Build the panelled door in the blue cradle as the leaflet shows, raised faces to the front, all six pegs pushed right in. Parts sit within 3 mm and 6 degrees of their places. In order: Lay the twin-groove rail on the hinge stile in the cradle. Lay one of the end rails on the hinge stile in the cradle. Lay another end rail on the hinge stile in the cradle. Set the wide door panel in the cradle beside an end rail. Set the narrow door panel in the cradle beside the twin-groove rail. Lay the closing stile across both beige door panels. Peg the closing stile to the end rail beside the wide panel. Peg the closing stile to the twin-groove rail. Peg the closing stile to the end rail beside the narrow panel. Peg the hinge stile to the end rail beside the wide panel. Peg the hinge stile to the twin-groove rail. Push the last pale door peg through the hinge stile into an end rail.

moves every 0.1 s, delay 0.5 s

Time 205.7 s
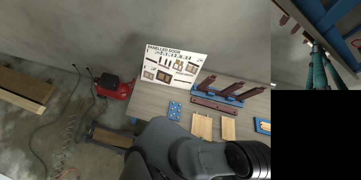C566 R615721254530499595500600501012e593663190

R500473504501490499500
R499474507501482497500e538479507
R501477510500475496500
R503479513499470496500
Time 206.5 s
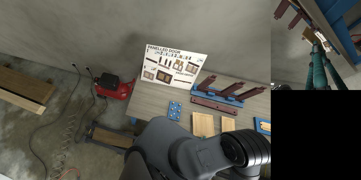C566 R615708256510502599503600498012e610647191

R520472530498468490500
R521470534499469488500e533468576
R521468537501470486500
R519466540501471485500
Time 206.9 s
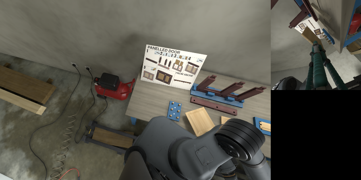C566 R619698263462507592513599498012e638635211

R518464542502471483500
R518462544503471480500
R516462543505472479500
R514463540506474479500
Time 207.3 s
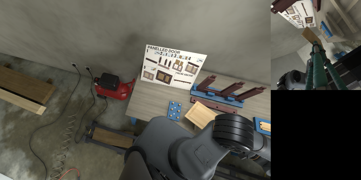C566 R628685277425521563530595505012e653618244

R513464536507476479500
R513464533507477478500
R513464532508477478500
R514463533508477477500
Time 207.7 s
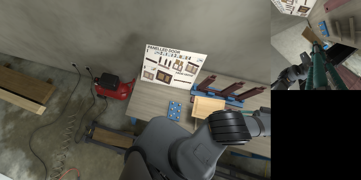C566 R636669296414544526550583525012e652598275

R514463532509477476500e465469525
R514463532509478476500
R513462533509478476500
R512462534509479476500
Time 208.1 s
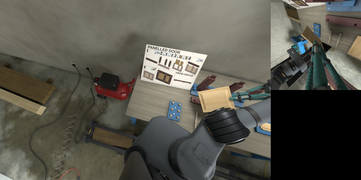C566 R641653312429570501560560553012e640580292

R510463534509481478500
R508466533508483480500
R505474525506487485500
R503483516503492491500
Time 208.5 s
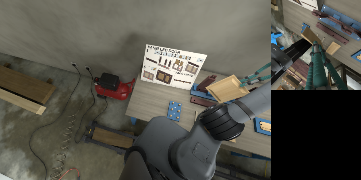C566 R647637326461592492553529579012e625567301

R503492507502496496500
hold
hold
hold
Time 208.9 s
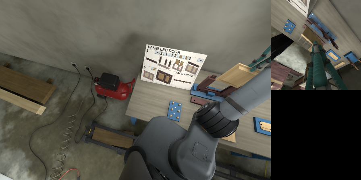C566 R651621340494600498534504594012e611558304

hold
hold
hold
R498501500499500500500
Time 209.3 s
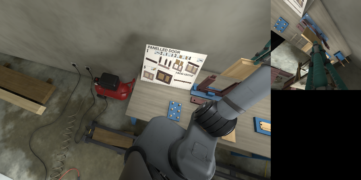C566 R652618343500600500529500596012e609557304

R497502500
R497503500499500501500
R498505500500500502500
R501509499500500503500
R503512498501500503500
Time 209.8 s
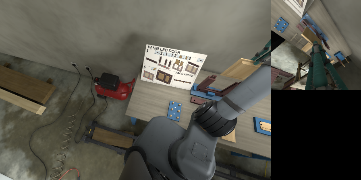C566 R652618343500600500529500596012e609557305

R503512499501500503500
R503510499501500503500
R503507499
R502504499500500501500
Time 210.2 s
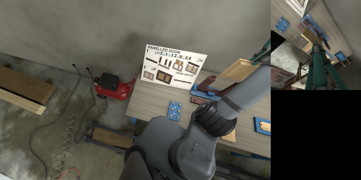C566 R651620343498600499529501596012e610558305

R500501499500500501500
R500500500
hold
hold
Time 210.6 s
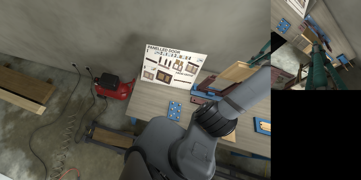C566 R652625343494600500529502596012e613560305

hold
hold
R500501500
R500502500
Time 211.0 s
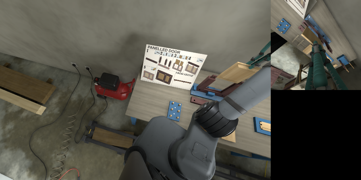C566 R653626343493600500529502596012e614560305

R500503500
R501504499501500500500
R501504499
R500504500
R501503500
R501503500
R502503499
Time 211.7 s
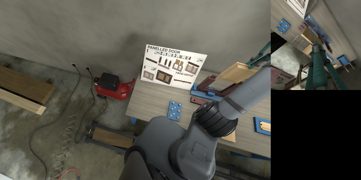C566 R653627343492600500529502596012e613560305

R501503499
R501503499
R500503500
R500504500
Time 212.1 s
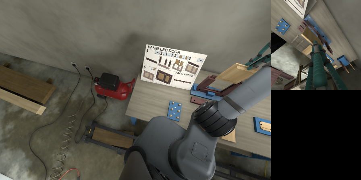C566 R653629342493600501529501596012e614560305

R500504500
R500502500
R500501500
hold
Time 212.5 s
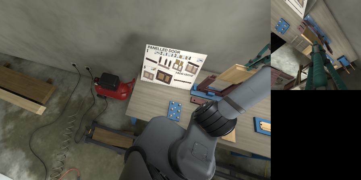C566 R654631342492600501529501596012e614561305

hold
hold
R499502500e498494501
R497505500499500499500
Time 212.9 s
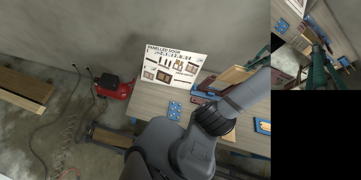C566 R654632342492600501529501596012e614561305

R495509502499500497500
R493514503499500496500
R493519502499500496500
R494524501499500497500
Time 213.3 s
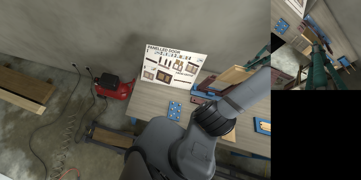C566 R654634342492600501529501596012e613561305

R497531501
R498537501
R499540500
R499539500
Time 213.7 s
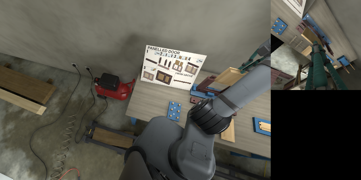C566 R651641343497600500529501596012e608560306

R499533500
R499526501
R499518500
R499513500
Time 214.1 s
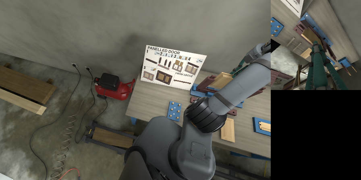C566 R650656343499600499529501596012e608564309

R499508500
R499505500500499500500
hold
hold
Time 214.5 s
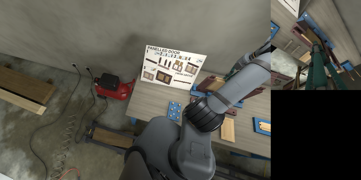C566 R650669343499600499529501596012e610568312

hold
R499503500
R499502500
R499500500
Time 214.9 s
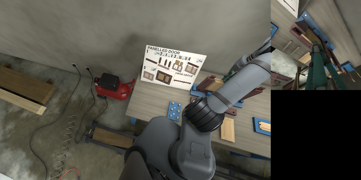C566 R651670344499600499529501596012e611569313

R499500499500500500515
hold
hold
R501499500
hold
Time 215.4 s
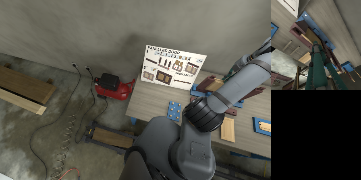C566 R650670344499600499529501596012e610569312

hold
R500499500500500500503
R500492500
R500483500
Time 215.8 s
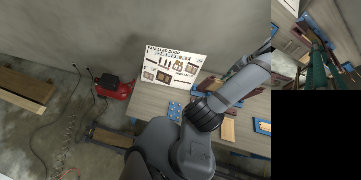C566 R650670343499600499529501596027e610569312

R500473500
R500468500
R500471500
R500479500499500501500
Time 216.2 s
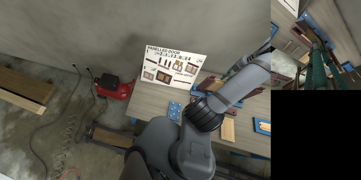C566 R650669343499600499529501596030e610568311

R500489500
hold
hold
hold
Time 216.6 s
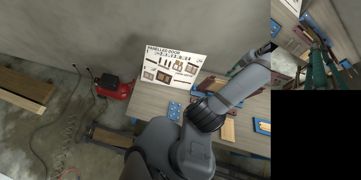C566 R650656343500600500529500596030e608562309

B500499500
B503491500
B508477500
B512462500
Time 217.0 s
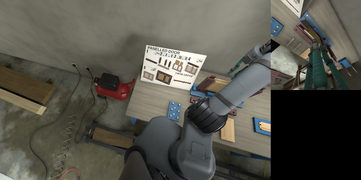C566 R650654343499600499529502596030e608562309

B515453500
B516451500
R500500500 B514457500
B511469501
B505484501
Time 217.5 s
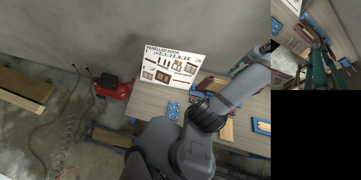C566 R651653343500600498529502596030e612562307

hold
hold
hold
hold
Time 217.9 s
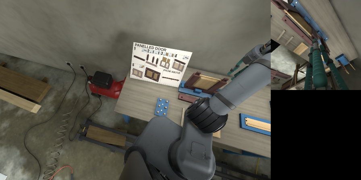C566 R650654343498600499529502596030e608562309

hold
hold
hold
hold
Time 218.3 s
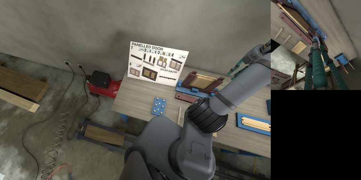C566 R650653343499600499529502596030e609562309

hold
R499502495502503503500
R498504488504507506500
R496507479507513511500
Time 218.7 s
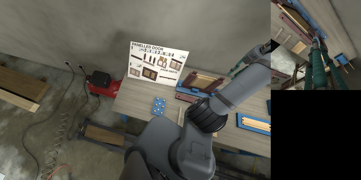C566 R650654343499600499529502596030e608562309

R494511473510518516500
R494516471511523518500
R493519473511525519500
R492520476509526520500
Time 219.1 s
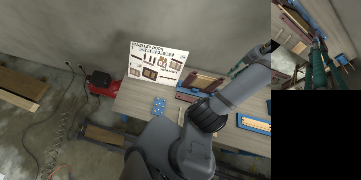C566 R650654342496600501532501595030e610561306

R494521478508526520500
R495522481507527519500
R495522483506527519500
R495521484505527520500
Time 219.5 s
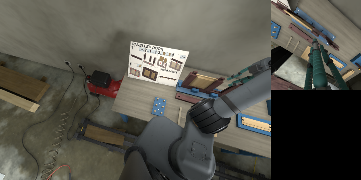C566 R647660331476595519558498581030e619562294

R496521485505527520500
R497521487504527520500
R497520488504527520500
R498519488503527520500
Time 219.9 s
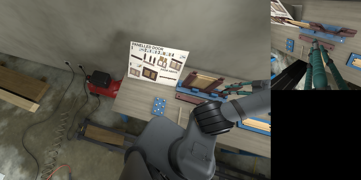C566 R645669322463582543584511553030e632570281

R498519488503526520500
R499519489503526520500
R499519489503526520500
R500518489503526519500
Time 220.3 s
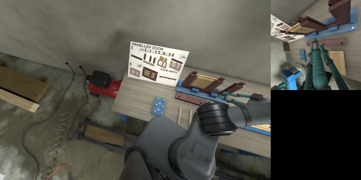C566 R643678316461566564591536517030e641582267

R499518489503526519500
R500519488502526520500
R500519487502527520500
R500518486502527520500
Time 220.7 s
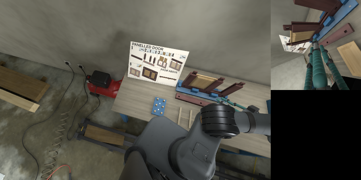C566 R643687311472552581576563486030e646595253

R500518485502527520500
R500517485501525518500
R499515486500522516500
R500511490500516512500
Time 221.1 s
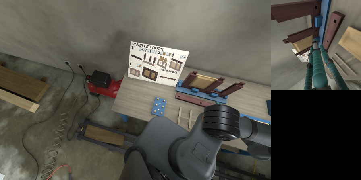C566 R643695306493542590544583465030e645607239

R500507493500510508500
R500503496500505504500
R500501499
hold
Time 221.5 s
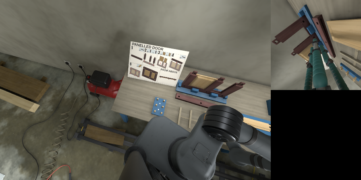C566 R643703299518540590503591459030e638616226

hold
hold
hold
hold
